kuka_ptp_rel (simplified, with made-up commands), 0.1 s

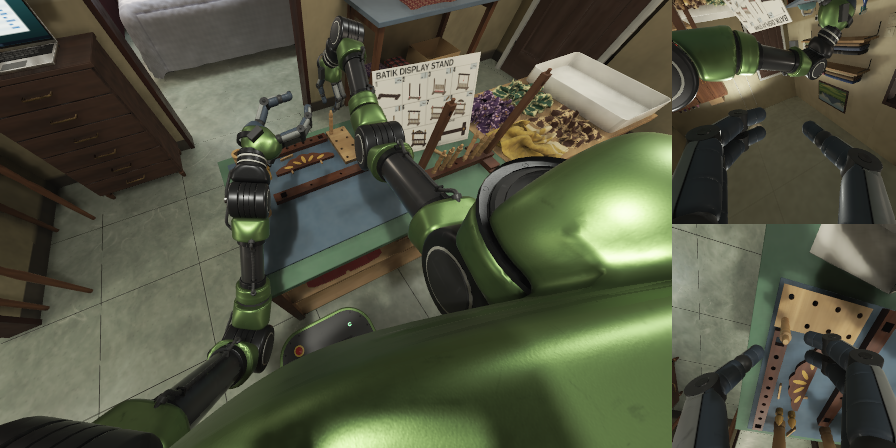R joints 13 64 48 21 -77 148, 817 -356 158, 0 0 -100, -94 -34 0, 44, tips 0 -31 146, 12 30 147, -12 30 147. L joints -32 13 124 -14 -27 -83, 554 -154 362, 38 -90 23, 86 43 27, 39, tips 0 29 145, 12 -28 146, -12 -27 146. Torso joints 485. Base. Head -26 61. Camera 94 -30 673, 43 -21 -88, -43 -90 0

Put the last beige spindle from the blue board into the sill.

R: PTP_REL {A1 0.02, A2 -0.40, A3 -0.29, A4 0.07, A5 0.64, A6 -0.27}
R: GRIP(33.8)
L: GRIP(39.7)
